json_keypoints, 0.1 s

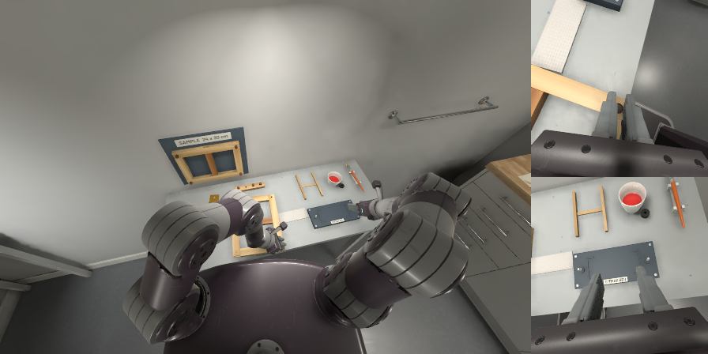R 398 -421 189, 54 11 -84, 19 -98 0, 48. L 299 -94 58, 15 -51 -85, -96 -28 -1, 13. Base. Camera 15 -7 944, 59 -3 -80, -6 -100 0
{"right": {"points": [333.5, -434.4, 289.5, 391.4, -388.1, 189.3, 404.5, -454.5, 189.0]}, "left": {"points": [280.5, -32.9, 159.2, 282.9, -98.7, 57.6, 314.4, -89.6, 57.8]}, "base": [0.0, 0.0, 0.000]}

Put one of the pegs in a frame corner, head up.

{"right": {"points": [333.8, -434.5, 289.2, 391.7, -388.2, 189.0, 404.7, -454.6, 188.7]}, "left": {"points": [280.4, -32.7, 157.4, 288.9, -96.8, 55.8, 308.2, -91.2, 55.9]}, "base": [-0.1, 0.0, 0.000]}
